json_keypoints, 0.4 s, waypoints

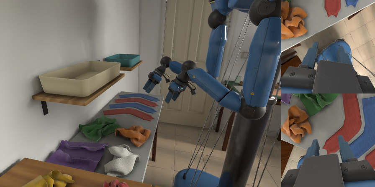R 486 -185 218, 54 19 -82, 34 -94 0, 50. L 343 -32 216, 28 -31 -91, -74 -67 0, 50. Base. Camera 487 854 577, 4 -94 -35, -100 -5 2
{"right": {"points": [421.7, -207.9, 316.3, 474.4, -152.1, 217.7, 498.3, -217.9, 218.1]}, "left": {"points": [309.1, 5.8, 325.3, 316.6, -55.2, 216.5, 368.5, -8.3, 216.3]}, "base": [0.0, 0.0, 0.000]}

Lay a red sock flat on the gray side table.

{"right": {"points": [421.6, -208.0, 216.1, 474.3, -152.1, 117.5, 498.1, -217.9, 117.8]}, "left": {"points": [308.9, 5.9, 224.3, 316.5, -55.1, 115.5, 368.4, -8.1, 115.2]}}
